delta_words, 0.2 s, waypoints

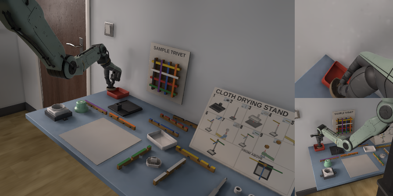R -179 530 1366, -1 100 -1, 63 1 78, 0, tips 19 47 148, 22 66 150, 8 53 77, -13 51 68. Base. Camera 1421, 4 40 91, 100 -9 0

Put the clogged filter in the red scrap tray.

R right 21 down 11 away 22 tipaway 1t501508498i501492497m500500500r500500500 B500500500
